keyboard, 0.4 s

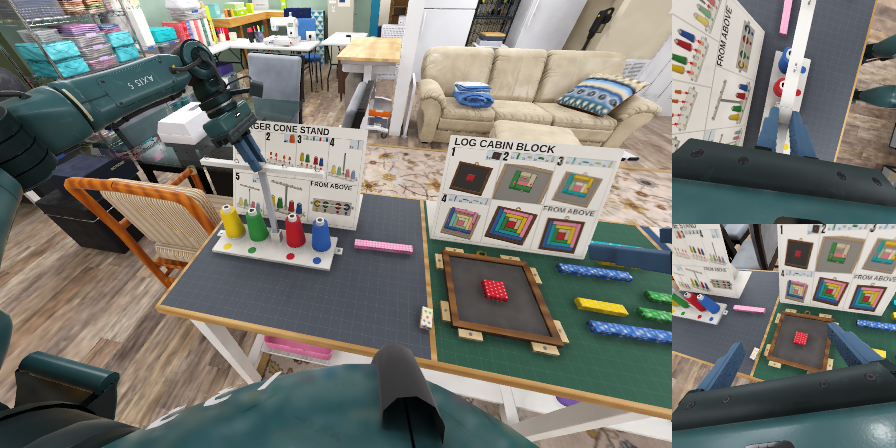R 389 239 211, -17 65 74, 97 0 23, 110. L -179 296 506, 37 93 -7, -19 0 -98, 15. Base. Head 12 44. Camera 565, 0 69 72, 100 0 0

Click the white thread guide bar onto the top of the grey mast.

L> z29
